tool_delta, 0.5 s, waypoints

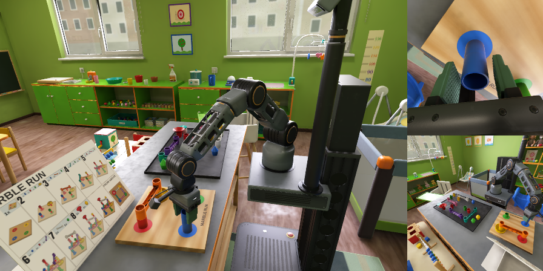R -78 536 597, 1 100 0, -72 0 69, 48. Base. Camera 624, -1 40 92, 100 4 0

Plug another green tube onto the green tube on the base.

R437547453500500500500 B500500500
